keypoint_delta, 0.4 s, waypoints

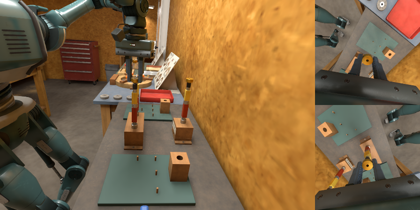R -66 138 525, 1 100 1, -98 0 19, 27. L -101 116 785, 1 100 0, 92 0 40, 27. Base. Camera 1203, 3 40 92, 100 -7 0

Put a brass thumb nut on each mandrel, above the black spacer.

R500502500510501534489501468 L500500500495500498505500502 B500500500
